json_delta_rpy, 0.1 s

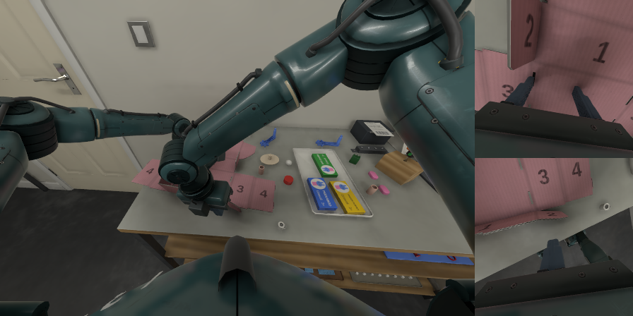R 324 49 93, 10 -23 -97, -26 -95 20, 0. L 542 183 15, 0 0 -100, -24 -97 0, 76. Base. Head 0 43. Camera 110 0 484, 73 0 -68, 0 -100 0

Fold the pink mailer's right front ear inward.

{"right": {"position": {"x": 2.0, "y": -0.6, "z": -7.2}}}
